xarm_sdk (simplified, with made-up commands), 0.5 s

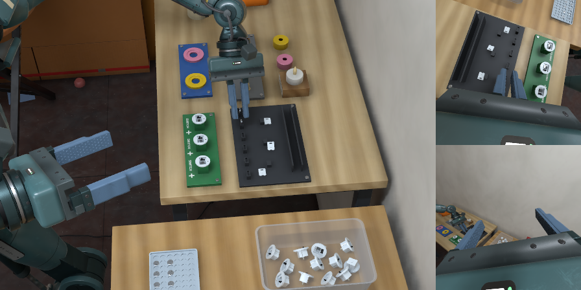R 402 -185 1280, 81 58 -7, 56 -74 37, 110. L 512 313 855, 13 -56 -82, -97 -24 1, 12. Base. Camera 592 -748 1946, -8 66 -75, 100 9 -3
right.set_servo_cartesian([401.6, -185.1, 1280.2, 100.6, -67.7, 116.0])
right.set_gripper_position(850)
left.set_servo_cartesian([512.2, 313.1, 855.3, 179.6, -35.2, -76.1])
left.set_gripper_position(92)
base.move(0.0, 0.0, 0.0)

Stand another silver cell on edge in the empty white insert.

right.set_servo_cartesian([401.3, -185.0, 1280.4, 100.6, -67.7, 116.1])
left.set_servo_cartesian([515.3, 314.9, 847.7, 179.9, -35.1, -80.0])
base.move(-0.2, 0.2, 0.0)
